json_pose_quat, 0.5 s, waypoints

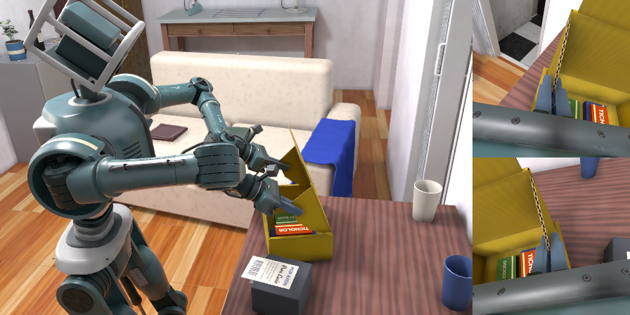R 532 -4 166, 84 3 -54, 2 -100 -2, 2. L 511 239 166, 88 12 -46, 15 -99 3, 2. Base. Camera 445 -971 841, -6 88 -46, 100 4 -5
{"right": {"position": [0.532, -0.004, 0.166], "rotation": [0.016, -0.879, -0.003, -0.477], "gripper": 0.002}, "left": {"position": [0.511, 0.239, 0.166], "rotation": [0.028, -0.850, -0.072, -0.520], "gripper": 0.002}, "base": [0.000, 0.000, 0.000]}

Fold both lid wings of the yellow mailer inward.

{"right": {"position": [0.520, -0.009, 0.148], "rotation": [0.024, -0.839, -0.033, -0.543], "gripper": 0.000}, "left": {"position": [0.499, 0.242, 0.149], "rotation": [0.025, -0.809, -0.035, -0.586], "gripper": 0.020}}
